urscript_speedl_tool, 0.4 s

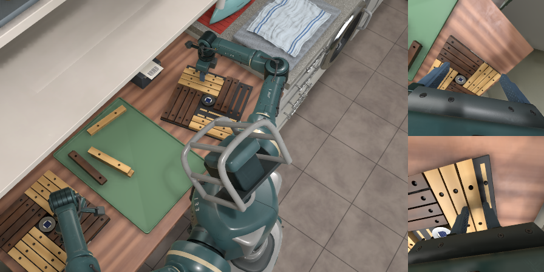R 95 1511 1197, 0 100 0, 35 0 94, 33. L -299 1342 462, 0 100 -1, -19 -1 -98, 110. Base. Camera 2399, 5 86 51, 100 -6 0

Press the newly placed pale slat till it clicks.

speedl(in_tool([0.000, 0.000, -0.012, 0.00, 0.00, 0.00]), a=5) # right
rq_move(225) # right
speedl(in_tool([0.000, 0.000, 0.000, 0.00, 0.00, 0.00]), a=5) # left
rq_move(0) # left
set_base([0.000, 0.000, 0.000])
